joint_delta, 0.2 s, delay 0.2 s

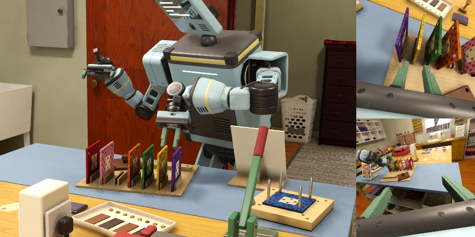R joints -5 33 82 123 -54 87 -41, 257 -479 261, 77 62 -17, 63 -78 1, 110. L joints 107 30 -91 113 -139 102 103, 552 156 115, 63 30 -72, 42 -91 -2, 30. Torso joints 436. Base. Camera 1864 1159 548, -79 -58 -20, -60 80 2

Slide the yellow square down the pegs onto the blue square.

L484508490455477451475500 B500500500
